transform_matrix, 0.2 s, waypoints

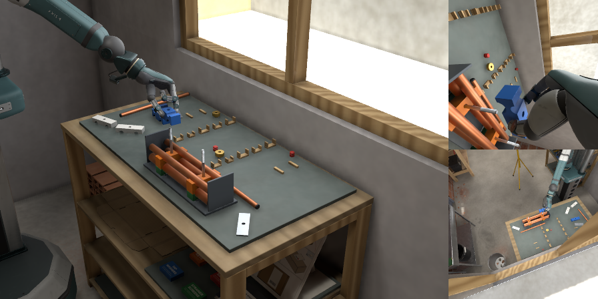R 575 477 211, 61 -7 -79, 11 99 0, 14, tips 15 26 124, 15 66 125, 6 45 63. Base. Camera 1821 -240 853, -71 52 -47, 60 80 -1
matrix: -0.783 0.113 0.612 0.575 0.089 0.994 -0.069 0.477 -0.616 0.000 -0.788 0.211; gripper: 0.014; thumb: 0.015 0.026 0.124; index: 0.015 0.066 0.125; middle: 0.006 0.045 0.063
base: 0.000 0.000 0.000

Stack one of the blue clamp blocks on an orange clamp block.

matrix: -0.783 0.112 0.612 0.577 0.089 0.994 -0.068 0.477 -0.616 0.001 -0.788 0.201; gripper: 0.000; thumb: 0.016 0.037 0.122; index: 0.017 0.056 0.122
